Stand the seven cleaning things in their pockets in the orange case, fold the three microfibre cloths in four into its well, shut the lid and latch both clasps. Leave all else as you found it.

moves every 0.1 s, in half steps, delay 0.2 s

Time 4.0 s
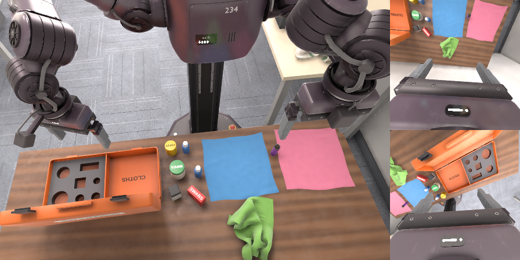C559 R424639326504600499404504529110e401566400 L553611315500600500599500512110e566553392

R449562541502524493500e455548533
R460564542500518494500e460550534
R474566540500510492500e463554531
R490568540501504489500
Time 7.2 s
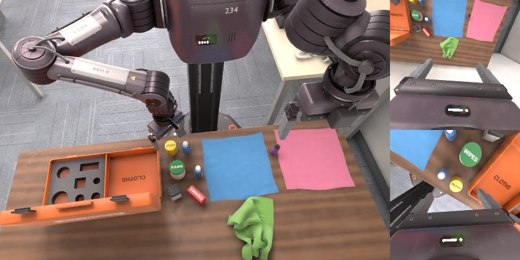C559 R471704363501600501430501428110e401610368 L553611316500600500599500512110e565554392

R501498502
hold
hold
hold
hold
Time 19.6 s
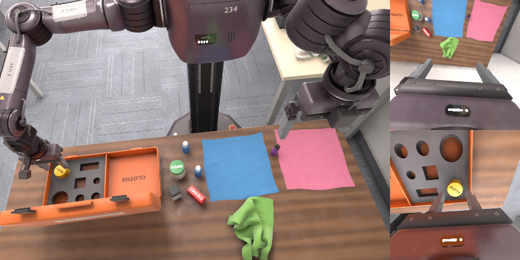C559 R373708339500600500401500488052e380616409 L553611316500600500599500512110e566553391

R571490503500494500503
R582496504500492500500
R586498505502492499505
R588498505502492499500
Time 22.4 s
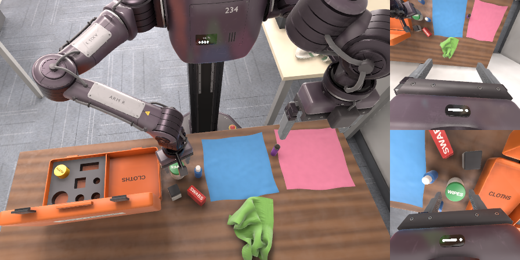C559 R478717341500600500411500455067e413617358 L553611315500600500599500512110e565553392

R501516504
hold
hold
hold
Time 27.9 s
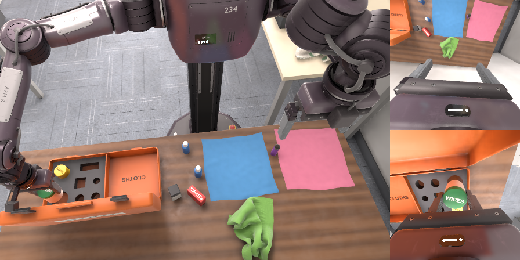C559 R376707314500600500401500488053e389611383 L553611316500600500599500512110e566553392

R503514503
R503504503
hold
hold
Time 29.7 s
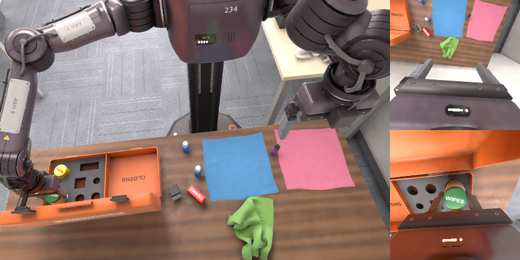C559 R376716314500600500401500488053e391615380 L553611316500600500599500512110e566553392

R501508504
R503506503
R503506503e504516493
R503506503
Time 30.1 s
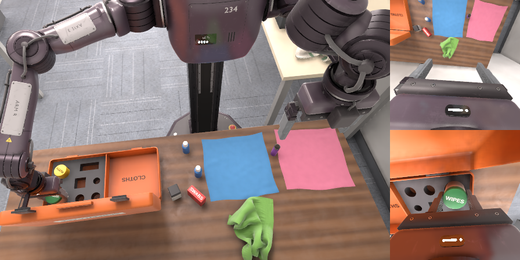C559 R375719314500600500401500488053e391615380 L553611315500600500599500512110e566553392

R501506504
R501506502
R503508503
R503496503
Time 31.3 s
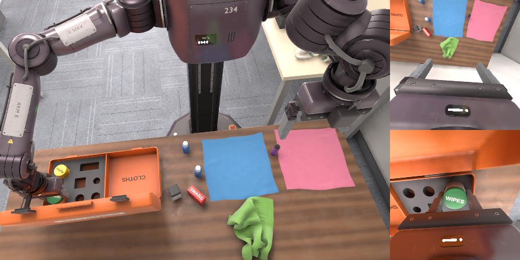C559 R375720314500600500401500488053e391617380 L553611316500600500599500512110e566553392

R503498503
hold
hold
hold
hold
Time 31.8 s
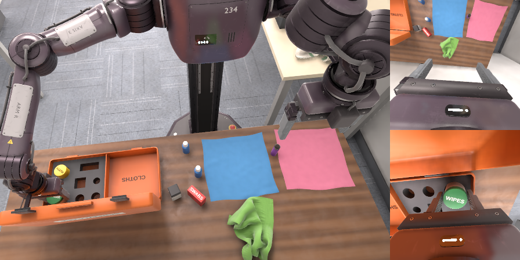C559 R375720314500600500401500488058e391617380 L553611316500600500599500512110e566553392

R503490503
R503480503
R501466504
R501454502
R503448503
R505448505
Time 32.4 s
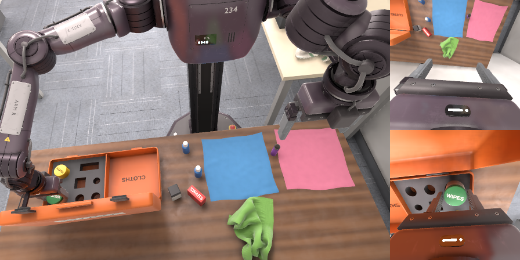C559 R375715314500600500401500488058e390615382 L553611315500600500599500512110e566553392

R518456503500498500500
R534466503500494500500
R557478503500490500500
R576490504500488500497
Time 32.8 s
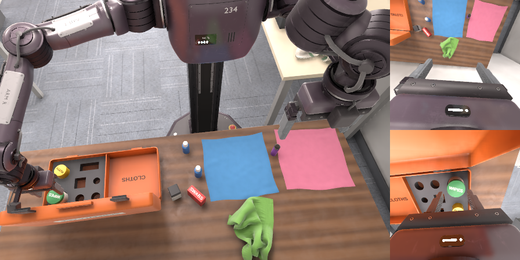C559 R378705314500600500401500487058e388613385 L553611316500600500599500512110e566553392

R584496504500486500500
R586498505500484500500e509490487
R590498504500484500500e511492480
R588496505500486500500e513500478
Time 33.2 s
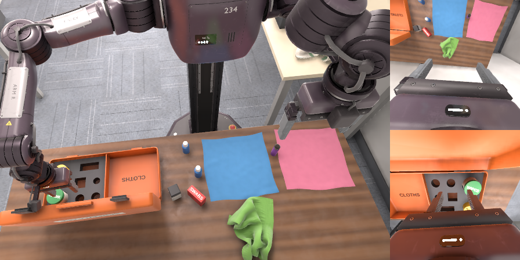C559 R394704315500600500403500477055e388611385 L553611316500600500599500512110e565554392

R587500507500486500500e516496475
R588498505500484500497
R588498505500484500500
R588498503499486498500
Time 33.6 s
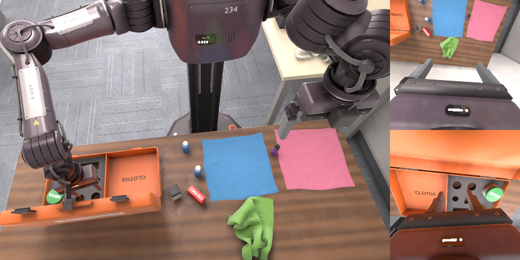C559 R414704315500600500406500466052e391611381 L553611316500600500599500512110e565554392

R588498503499486498500
R588498505500484500496
R588498505500484500500
R586498505500486500500e542494455
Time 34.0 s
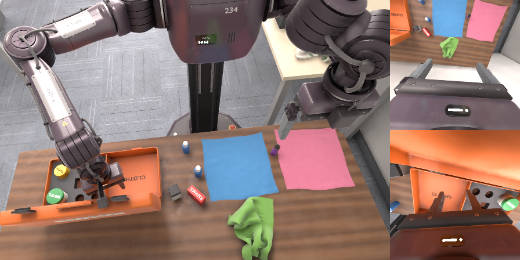C559 R433703315500600500411500455048e396610373 L553611315500600500599500512110e565553392

R586498505500486500500
R588498505500486500500
R588498505500484500500e550494457
R588498503499484498496e561482456
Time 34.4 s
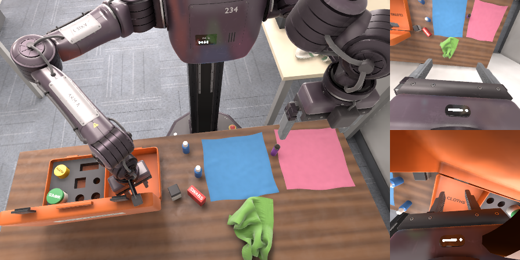C559 R453704316500600500416500445048e405610364 L553611315500600500599500512110e565553392

R588498503500486500500e565484457
R588498505500486500500e566494461
R590498504499484498500 Le494504493
R588498503501482502500
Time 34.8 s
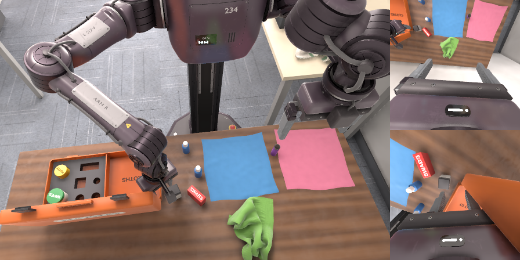C559 R471704317500600500423500437044e418607356 L553611316500600500599500512110e565554392

R580502503501486502500
R566510505500490500500
R543518505498492501500
R522524504498496501497
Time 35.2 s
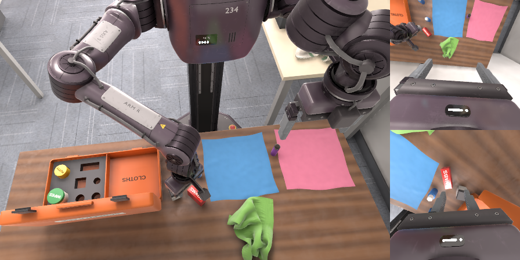C559 R490704317500600500431500428044e432608350 L553611315500600500599500512110e565553392

R507522502499498498500
R501514502
R499506502500500500500
hold
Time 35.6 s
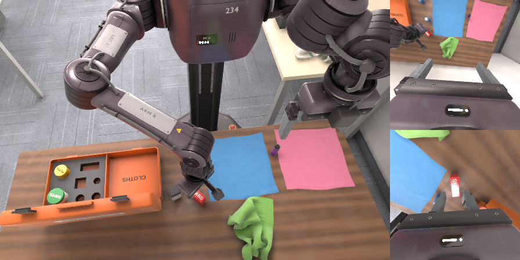C559 R495709317500600500433500426044e435610349 L553611316500600500599500512110e565553392

hold
hold
hold
hold
hold
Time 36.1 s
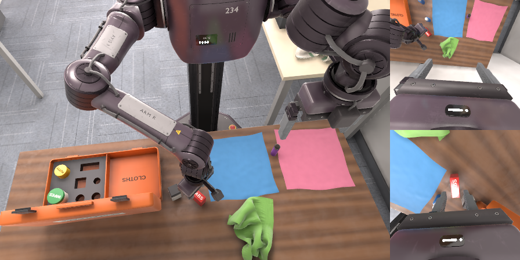C559 R495710317500600500433500426041e435611348 L553611316500600500599500512110e565553392

hold
R499498502
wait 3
R501508502
R501518502
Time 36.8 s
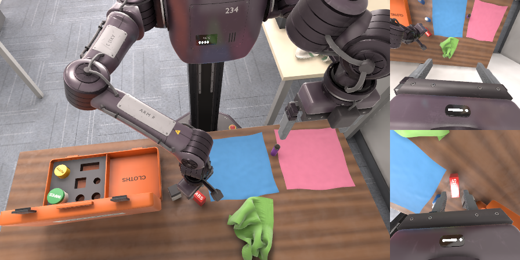C559 R494710317500600500433500426041e435610349 L553611316500600500599500512110e565553392

R501528502
R500536500
R501542502
R501540502
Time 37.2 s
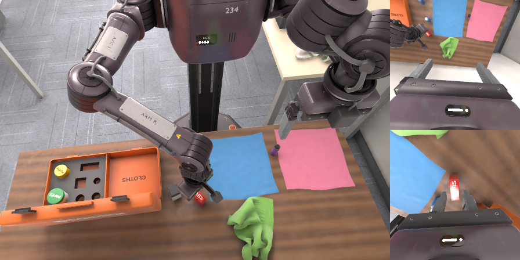C559 R494716317500600500433500426041e436614348 L553611316500600500599500512110e565553392

R501532502
R501520502
R501508502
hold
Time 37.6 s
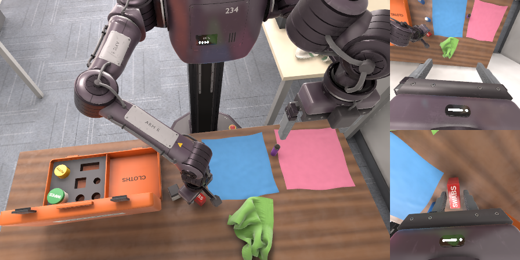C559 R495723317500600500433500426041e437618348 L553611315500600500599500512110e565553392

hold
R501500502500500500497
hold
R501498504
hold
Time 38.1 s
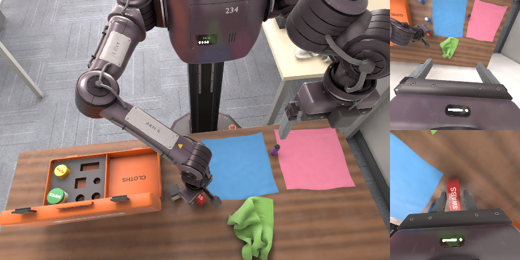C559 R495724317500600500433500426041e437619348 L553611316500600500599500512110e565553392

hold
R499498502500500500497
hold
R501498502500500500497
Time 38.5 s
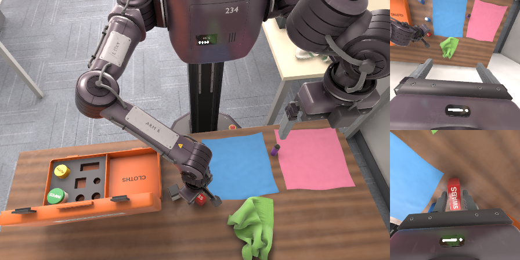C559 R494724317500600500433500426035e437619348 L553611316500600500599500512110e565553392

hold
R501498502500500500497
hold
R501498502500500500497
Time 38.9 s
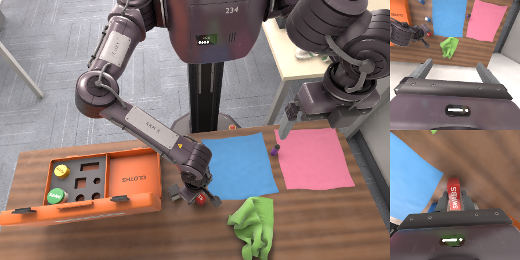C559 R494724317500600500433500426029e437619348 L553611316500600500599500512110e565553392

Re508496498
R501500502500500500497
hold
hold
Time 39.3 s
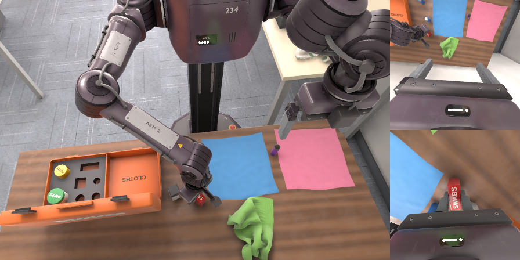C559 R494724317500600500433500426025e438618348 L553611316500600500599500512110e565553392

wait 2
R501490502
R501478502
R501460502
R499448504
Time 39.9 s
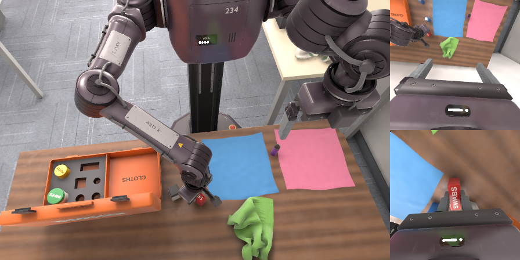C559 R494722317500600500433500426025e437617348 L553611315500600500599500512110e565553392

R501440502
R501440504
R495444512500498500500e489468505
R486454523500496500500
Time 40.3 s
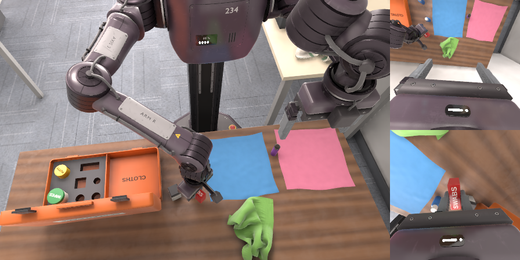C559 R494709317500600500433500426025e434611349 L553611316500600500599500512110e565553392

R471470539500492500500
R460484557500488500500
R452494567500484500500
R447498571500482500500
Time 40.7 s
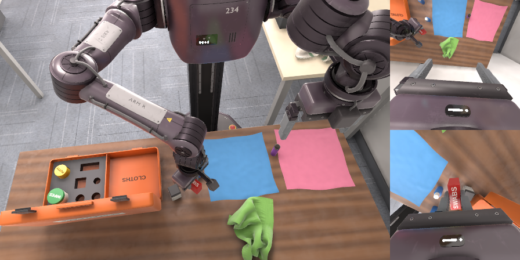C559 R489702325500600500437500422025e425606352 L553611315500600500599500512110e565553392

R443500563500482500500e443494534
R437500551501482502500
R429498534501482502500
R420498520500480500500
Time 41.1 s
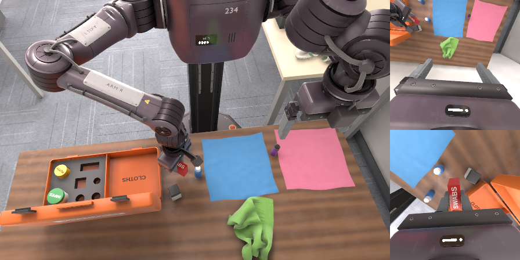C559 R475702338500600499449500414025e411605360 L553611316500600500599500512110e565554392

R414500511500480500500
R413500507501480502500
R415498509501480502500e452504559
R415498507500480500500e454504565
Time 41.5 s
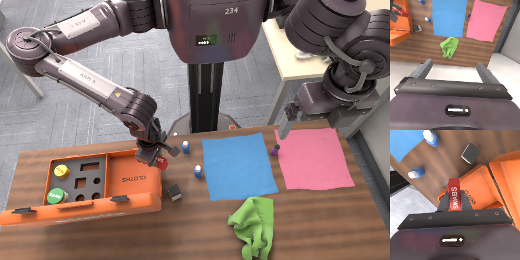C559 R456702341500600500463500407025e396607374 L553611316500600500599500512110e565554392

R413498507500478500500
R413498507501478502500
R415498507501480502500
R413498507501480502500
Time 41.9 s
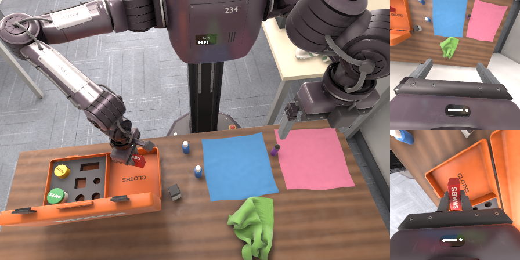C559 R437702342501600500479500402025e386610390 L553611316500600500599500512110e565554391

R413498507498478501500
R415498507498478501500
R415498509501480502500
R415498507501480502500
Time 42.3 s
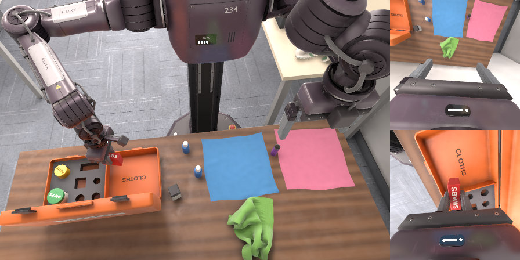C559 R417702343501600500495500400025e381615405 L553611316500600500599500512110e565554391

R421502507501480502500
R431506507500482500500
R452516505500488500500
R472526504499494502500
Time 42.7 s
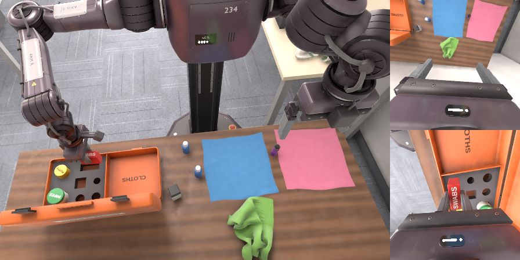C559 R399703344501600500509500400025e379618413 L553611316500600500599500512110e565554391

R490534503499496502500
R499534502
R502526501
R502516501
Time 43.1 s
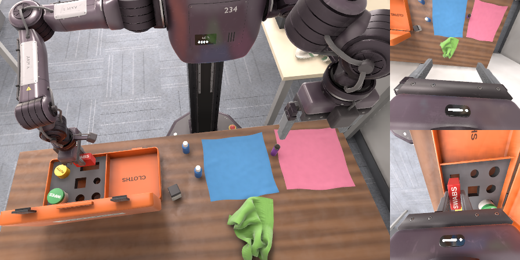C559 R395711345500600500513500401025e379618413 L553611316500600500599500512110e565554391

R502506501
hold
hold
hold
